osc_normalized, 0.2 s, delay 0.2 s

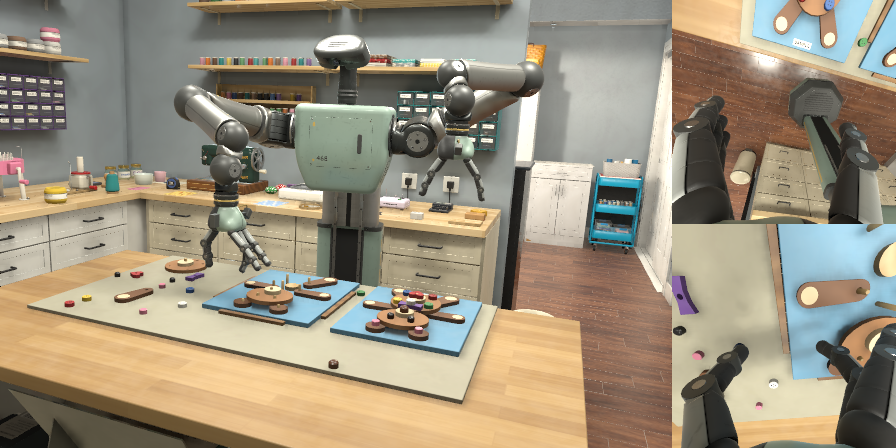R 595 -180 946, 0 1 -100, 20 98 1, 79, tips 0 -52 145, 23 103 129, 0 45 146, -23 102 129. L 373 351 1133, 0 0 -100, 0 -100 0, 126, tips 0 76 145, 23 -74 147, 0 -74 147, -23 -74 147. Base. Camera 1864 349 1324, -96 -20 -19, -21 98 4

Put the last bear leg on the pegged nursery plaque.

[0.145, -0.312, 0.002, -0.008, -0.009, -0.073, 0.09, 0.000, 0.030, 0.000, 0.000, 0.000, 0.000, 0.000, 0.000, 0.000, 0.000, 0.000, 0.000, 0.000, 0.000, 0.000, 0.000, 0.000, 0.000, -1.00, 0.000, 0.000, 0.000, 0.000, 0.000, 0.000, 0.000, 0.000, 0.000, 0.000, 0.000, 0.000, 0.000, 0.000, 0.000]
